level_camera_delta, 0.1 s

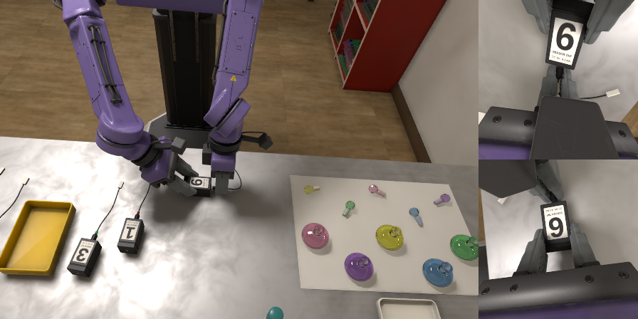R -62 653 419, 61 79 -2, -3 0 -100, 35. L 12 657 417, -1 98 -19, 4 19 98, 9. Camera 682, 6 80 60, 100 -8 0

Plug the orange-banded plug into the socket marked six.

R500500500500500500490 L493499500500500500491
